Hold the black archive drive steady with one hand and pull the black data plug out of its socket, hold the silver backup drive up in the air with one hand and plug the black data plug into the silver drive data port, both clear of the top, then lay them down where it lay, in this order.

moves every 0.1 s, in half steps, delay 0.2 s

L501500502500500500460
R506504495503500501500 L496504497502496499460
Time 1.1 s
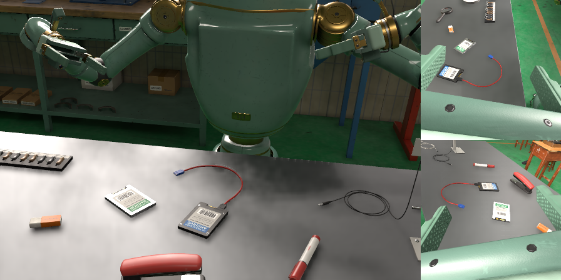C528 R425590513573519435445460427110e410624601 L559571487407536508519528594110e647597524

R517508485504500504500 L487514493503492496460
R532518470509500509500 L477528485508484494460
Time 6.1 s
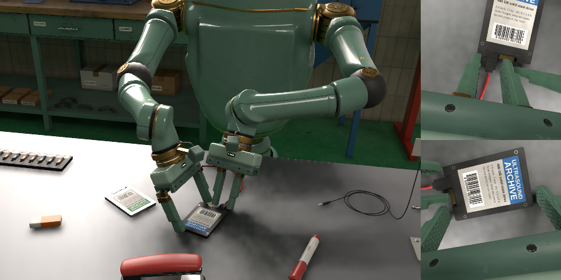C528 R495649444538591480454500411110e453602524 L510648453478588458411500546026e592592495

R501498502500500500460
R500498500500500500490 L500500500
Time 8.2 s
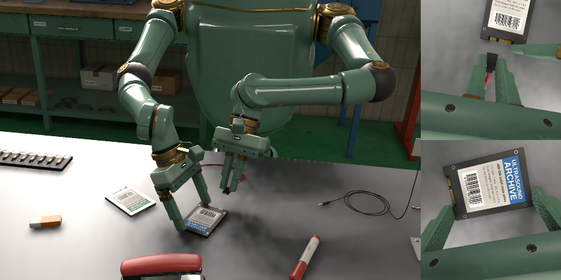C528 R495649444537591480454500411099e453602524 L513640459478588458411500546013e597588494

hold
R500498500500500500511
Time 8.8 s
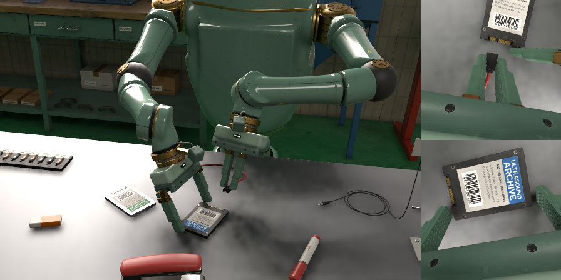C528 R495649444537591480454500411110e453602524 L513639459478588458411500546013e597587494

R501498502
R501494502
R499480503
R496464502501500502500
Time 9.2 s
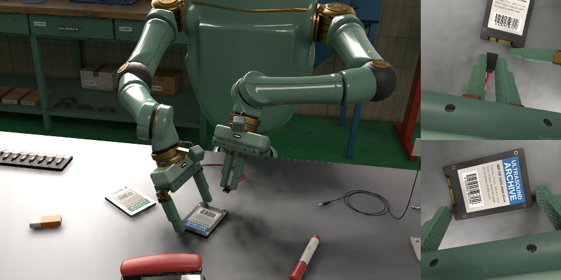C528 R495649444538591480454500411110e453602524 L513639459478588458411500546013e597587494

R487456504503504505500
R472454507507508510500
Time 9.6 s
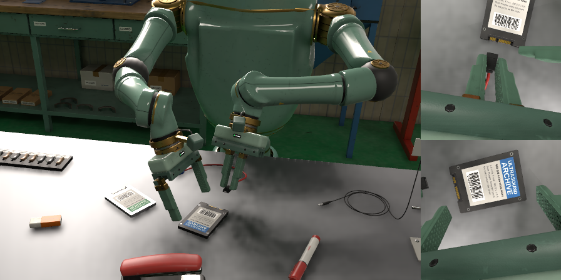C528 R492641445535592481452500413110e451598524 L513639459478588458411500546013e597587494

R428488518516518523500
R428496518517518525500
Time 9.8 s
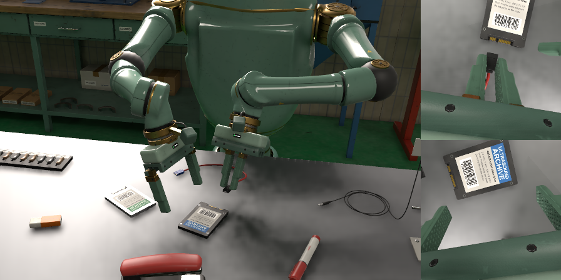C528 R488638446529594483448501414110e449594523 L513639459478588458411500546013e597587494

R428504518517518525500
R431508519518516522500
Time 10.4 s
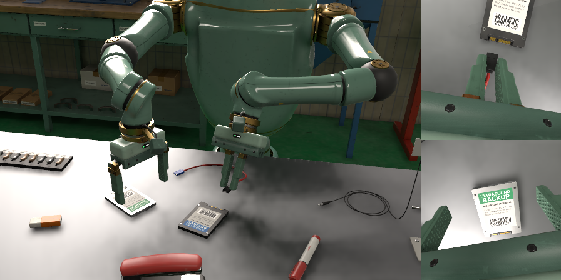C528 R465638451502600499432500427110e445585522 L513639459478588458411500546013e597587494

R501500502501500502500
hold
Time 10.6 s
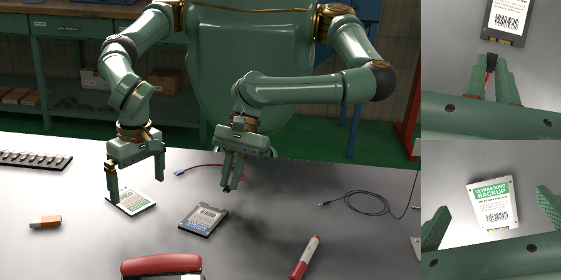C528 R464638452501600500431500428110e445584522 L513639459478588458411500546013e597587494

hold
R500508500500500500480
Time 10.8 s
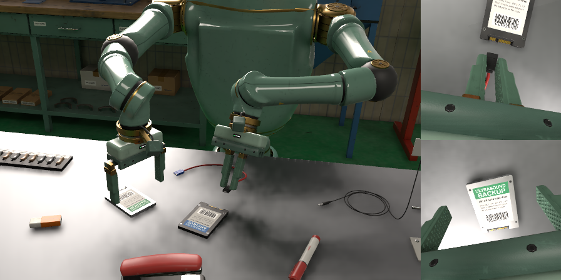C528 R464638452500600500431500428110e446584522 L513639459478588458411500546013e597587494

R502520499
R502532499
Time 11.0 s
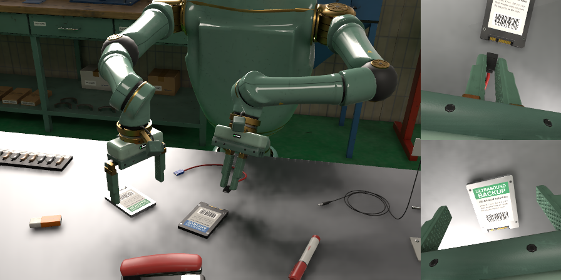C528 R464638452500600500431500428110e446584522 L513639459478588458411500546013e597587494

R502540499
R502536499
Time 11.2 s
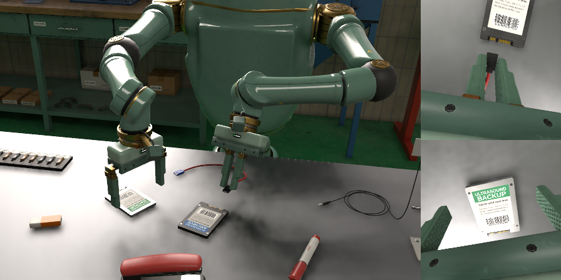C528 R464641452500600501431500428110e447585522 L513639459478588458411500546013e597587494

R502526499
R501516502
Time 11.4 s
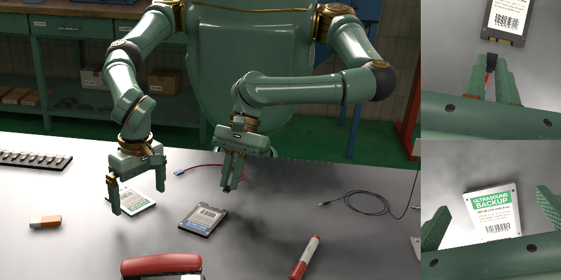C528 R464646451500600501431500428095e448587522 L513639459478588458411500546013e597587494

R501508502
hold
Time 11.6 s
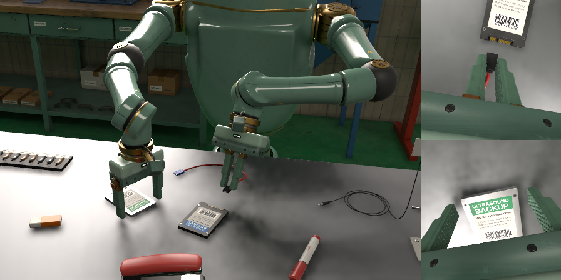C528 R464649451500600501431500428090e449589522 L513639459478588458411500546013e597587494

hold
R501500502498502501460
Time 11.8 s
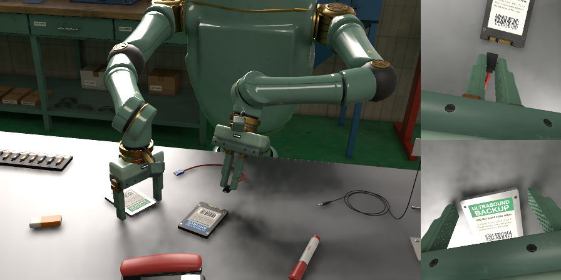C528 R464650451500600500431500428090e449589522 L513639459478588458411500546013e597587494

R500500500498502501460
R498498501500500500460
R501500502500498500490
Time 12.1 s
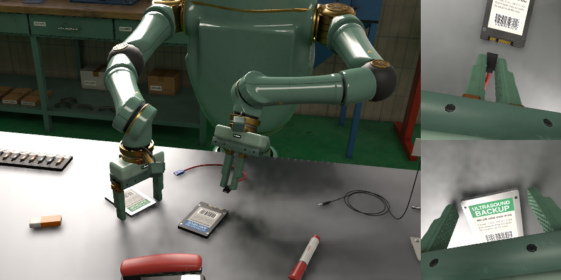C528 R464650451500600500431500428090e449589522 L513639459478588458411500546013e597587494

R501500502500500500490
R500500500500500500490
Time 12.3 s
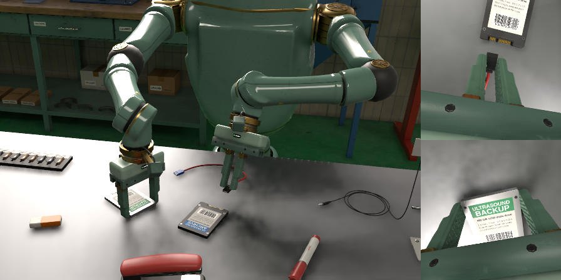C528 R464650451500600500430500428069e449589522 L513639459478588458411500546013e597587494

R500498500
R501496502
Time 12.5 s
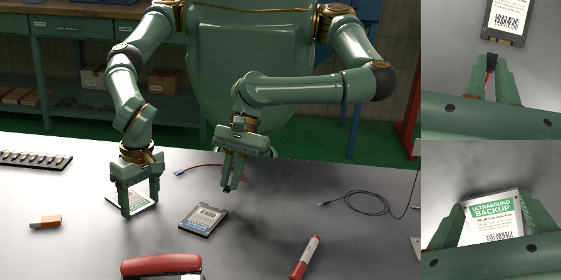C528 R464650451500600500431500428069e449589522 L513639459478588458411500546013e597587494

R501490502
R499474503
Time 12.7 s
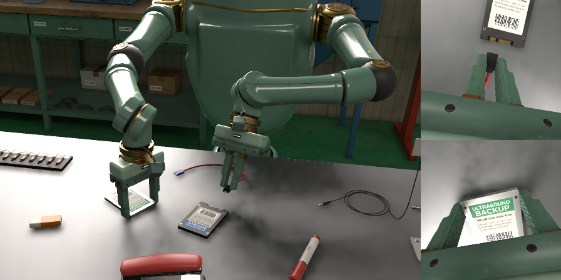C528 R464650451500600500431500428069e449589522 L513639459478588458411500546013e597587494

R501462502500502500500
R508460503500510500500 L500498504
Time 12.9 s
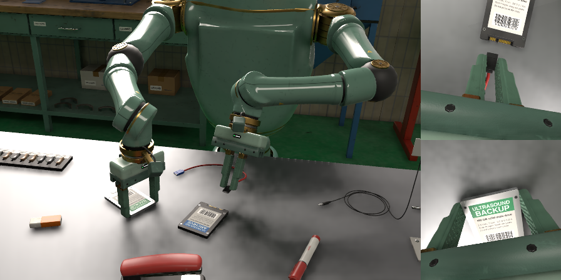C528 R464649451500600500431500428069e449589522 L513639459478588458411500546013e597587494

R517464507500518500500 L499496512500498500500
R525474510500526500500 L497490526500496500500
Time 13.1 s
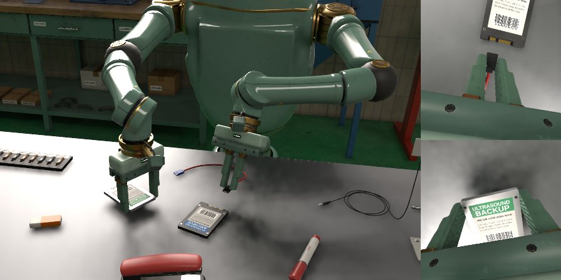C528 R464645451500600500430500429069e447587522 L513639459478588458411500546013e597587494

R532484511500532500500 L493486539500494500500e493480495
R535488512500534500500 L495484547500492500500e490470494
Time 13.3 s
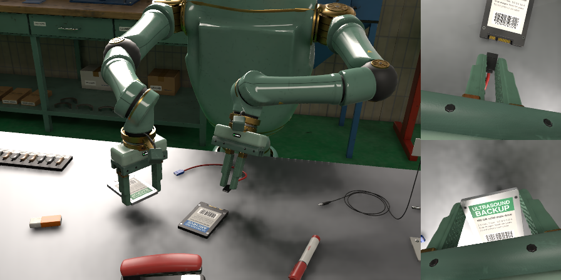C528 R466641452500600500425500433069e447585522 L513639460478588458411500545013e597587494

R535488512500536500500 L495484552502492499500e487472496
R535488512502536499500 L494482555502494499500e482470496
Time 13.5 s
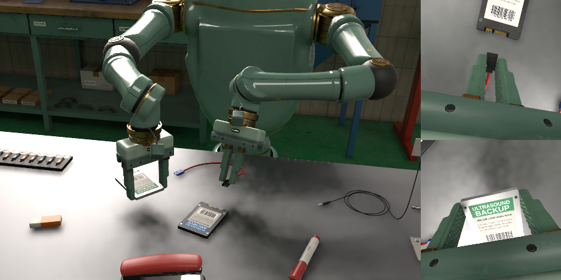C528 R469639453500600500418500443069e447585522 L512638464479588457410500543013e596585493

R535488512501534497500e505494497 L492482555502494499500e479466495
R532488511500534500500 L493484553502492499500e479470497
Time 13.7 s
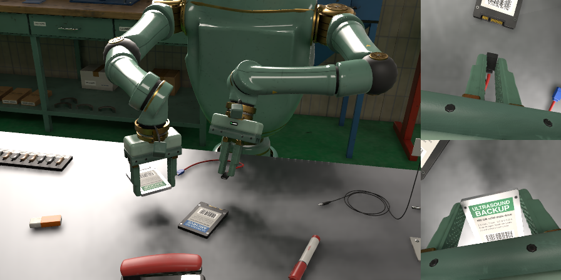C528 R473638454500600500411499455069e447585521 L512636470481588457409500540013e595582493

R533488513500536500500 L493484553502492499500e475468499
R536488513500536500500e507494496 L491482554502492499500e470466499
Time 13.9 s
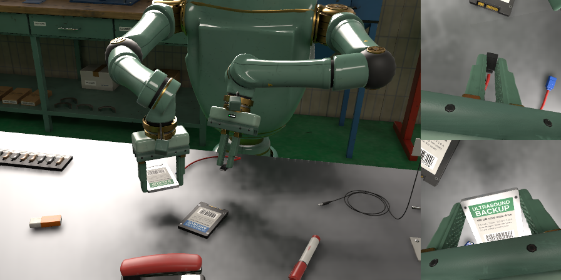C528 R477637455500600500405500468069e448585521 L511634476482588457408500538013e593578492

R535488512500536500500e507492496 L494484550502492499500e470472499
R532488511500536500500 L493488535500494500500
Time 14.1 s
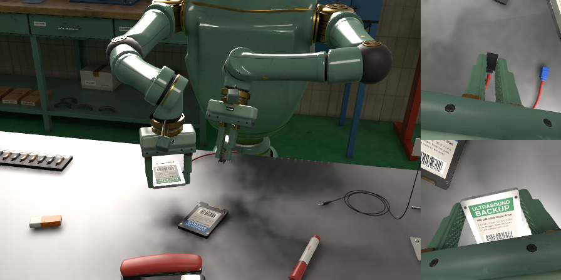C528 R481636456500600500402500481069e449585521 L510633482483588456406500535013e590575492

R534488510500534500500 L493490517500496500500
R534488510500534500500 L492494497
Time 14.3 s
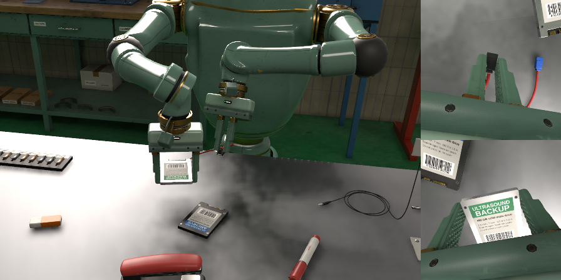C528 R485635457500600500400500496069e450584520 L510631487485589456405500532013e587572492

R532488511500534500500e512492496 L492498484
R525492510500526500500e508490498 L494498483
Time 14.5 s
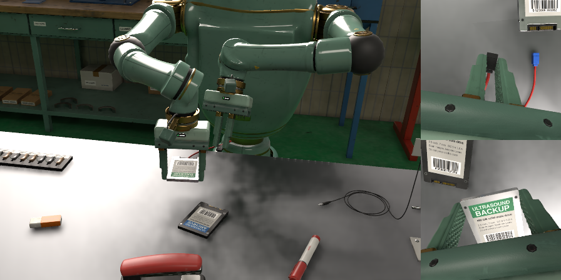C528 R489633458500600500400500509069e451584520 L509630489485589456405500530013e585571492

R517494507500516500500 L496498488
R509496504502508499500 L497498495
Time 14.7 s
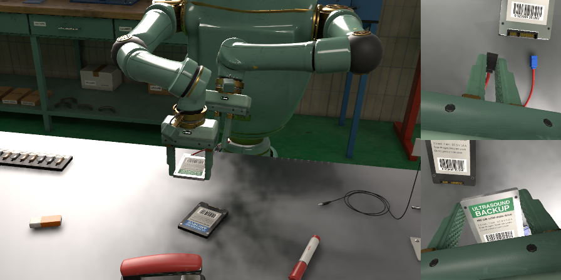C528 R492632459500600500403500522069e452583520 L508630487486589456405500530013e585571492

hold
hold
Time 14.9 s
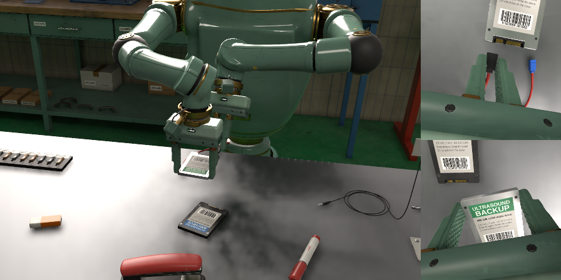C528 R494632460500600500404500529069e453582519 L507630486486589456405500530013e585571492

hold
L498500496
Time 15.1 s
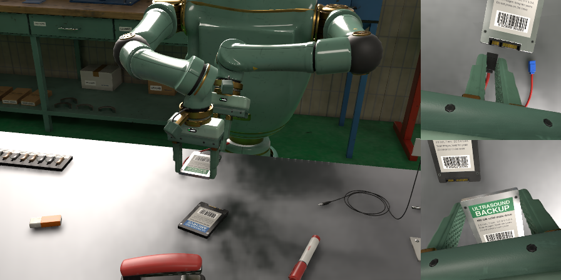C528 R495632460500600500405500530069e454582519 L507630485486589456405500530013e585571492

L496502493500498500500
L496502493
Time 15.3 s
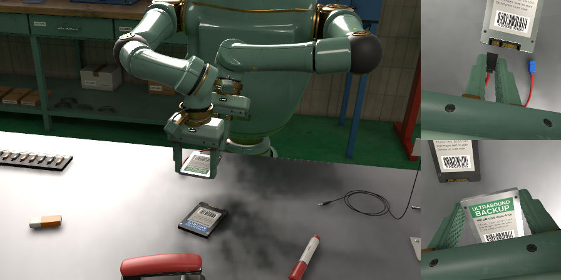C528 R495632460501600500405500530069e454582519 L507630485486589456405500530013e585571492

L497500495
R501498502498502501500
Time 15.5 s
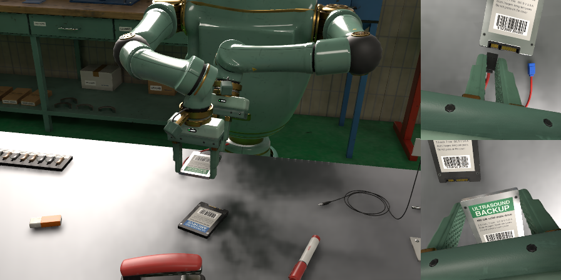C528 R495632460500600500405500530069e454582519 L507630484486589456404500530013e584571492

hold
R500498500500500500500
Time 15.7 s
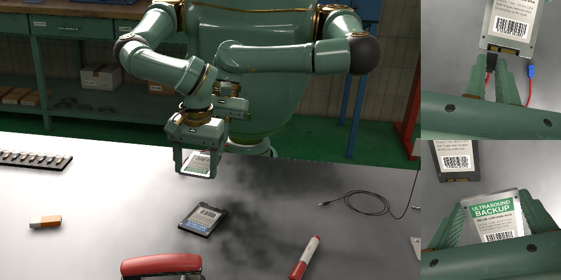C528 R495632460500600500405500530069e454582519 L506630484486589456404500530013e584571492

hold
hold
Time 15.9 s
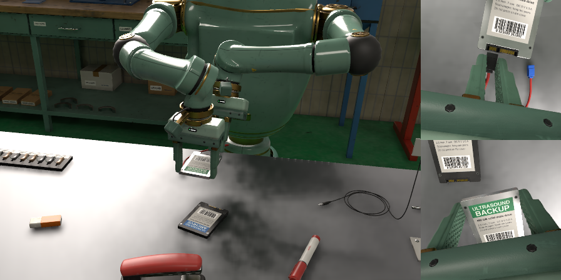C528 R495632460500600500405500531069e453582519 L506630484486589456404500530013e584571492

L501500497502500499500
L499500494504500498500
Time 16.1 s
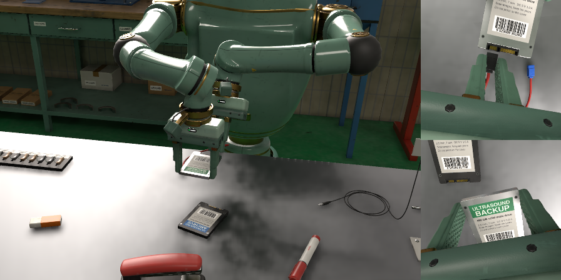C528 R495632460500600500405500530069e454582519 L506630484486589456404500530013e584571492

L498498492502500499500
L497498490496500502500
